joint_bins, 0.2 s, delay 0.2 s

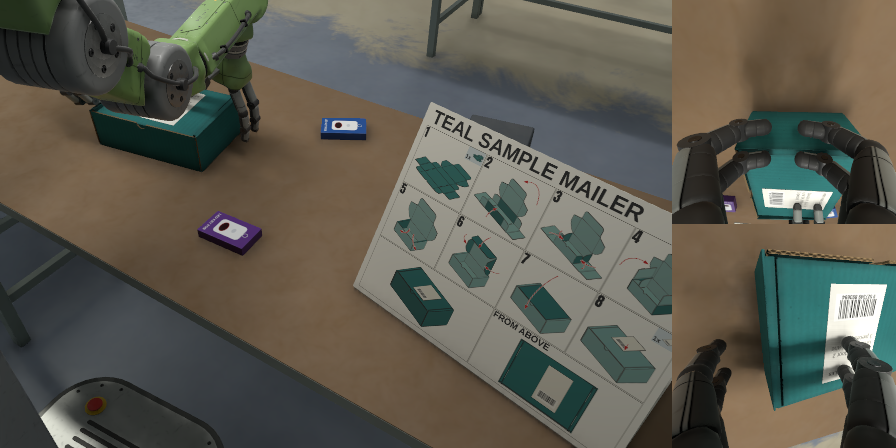R joints -12 10 27 57 161 111 62, 529 -22 850, -2 30 -95, -8 95 31, 126, tips 19 -73 147, 18 73 147, -18 73 147, -18 -73 146. L joints 10 -17 51 62 54 -119 -143, 463 205 853, 2 -23 -97, 100 9 0, 25, tips 18 21 130, 18 -20 130, -18 -21 129, -18 19 129. Torso joints 796. Base. Camera -278 -710 1494, 66 35 -67, 47 -88 0

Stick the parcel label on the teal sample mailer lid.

126 113 134 142 126 132 129 255 128 128 128 128 128 128 128 128 128 128 128 128 128 128 128 128 128 128 128 51 128 128 128 128 128 128 128 129 129 128 129 129 128 128 128 128
